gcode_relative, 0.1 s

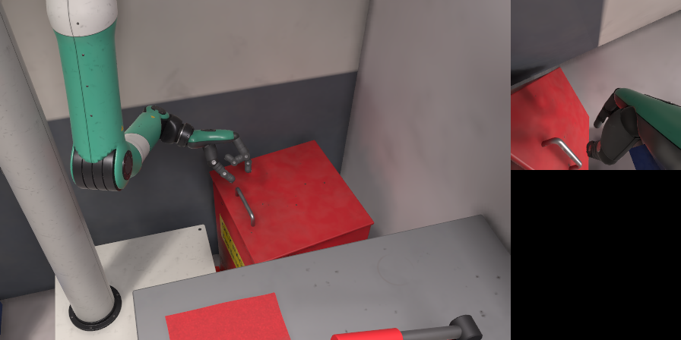R 345 79 694, 36 -54 -76, 93 14 34, 17, tips 22 32 153, 23 84 155, 9 54 93. Camera 140 -901 1765, 17 66 -73, 97 -25 0

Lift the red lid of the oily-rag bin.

G91 G1 X-1.5 Y-1.7 Z-8.4 A0.0 B0.0 C0.0 S17.7
